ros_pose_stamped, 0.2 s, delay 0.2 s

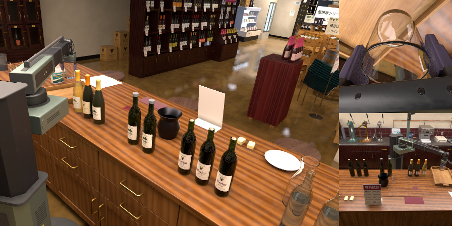R 796 218 243, 0 0 -100, 25 -97 0, 78. Base. Camera -963 -772 852, 90 10 -43, 16 -98 9
pose: {position: {x: 0.7957, y: 0.2179, z: 0.2426}, orientation: {x: -0.992, y: -0.126, z: 0.000, w: 0.000}}
gripper: {position: 0.0782}
base: {forward: 0.0000, left: 0.0000, turn_left: 0.000}

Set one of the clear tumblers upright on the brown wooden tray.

pose: {position: {x: 0.7958, y: 0.2178, z: 0.1957}, orientation: {x: -0.992, y: -0.126, z: 0.000, w: 0.000}}
gripper: {position: 0.0740}
base: {forward: -0.0001, left: -0.0001, turn_left: 0.000}
